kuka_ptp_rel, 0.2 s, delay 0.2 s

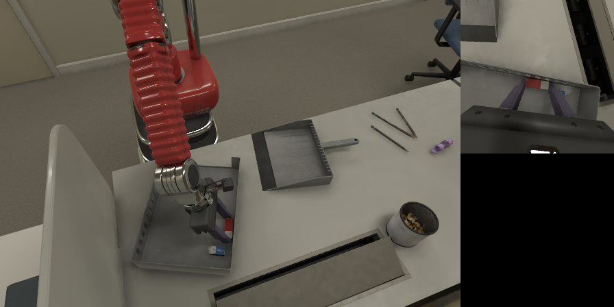R joints 4 44 91 29 43 86, 672 48 20, 12 32 -94, 94 -35 0, 61. Camera 992 -29 791, -58 18 -79, 32 95 -2

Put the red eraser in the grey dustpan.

PTP_REL {A1 -0.60, A2 -5.01, A3 1.61, A4 -1.29, A5 2.26, A6 3.56}
GRIP(51.0)
